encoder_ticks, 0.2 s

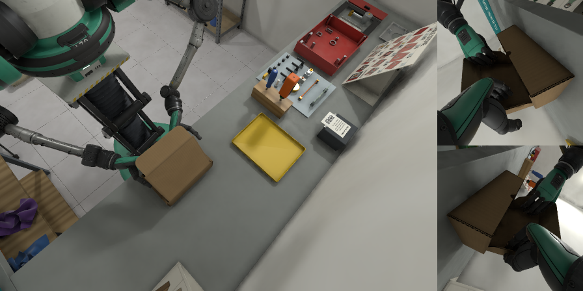R joints -25 24 -13 118 38 -6 -105, 434 -165 944, 95 -23 -21, 24 97 1, 0, tips 14 34 124, 20 49 125, 4 50 125, -12 54 121, -27 54 109. L joints 63 43 -116 111 -55 -50 41, 452 37 942, 98 4 -22, -4 100 -1, 55, tips 15 -9 124, 21 -79 125, 4 -79 125, -12 -81 122, -28 -87 109. Torso joints 378. Base. Camera 682 -169 1673, -19 33 -92, 80 60 6
1761,2322,1905,3391,2480,1983,850,0,14,34,124,20,49,125,4,50,125,-12,54,121,-27,54,109,2767,2542,724,3312,1421,1476,2512,55,15,-9,124,21,-79,125,4,-79,125,-12,-81,122,-28,-87,109,378,0,0,2048

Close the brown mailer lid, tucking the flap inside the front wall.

1764,2321,1903,3387,2480,1982,850,0,17,40,122,20,47,124,4,50,124,-12,54,121,-27,54,109,2768,2542,724,3312,1421,1477,2512,53,15,-13,125,21,-81,125,4,-80,125,-12,-82,122,-28,-84,109,378,0,0,2048
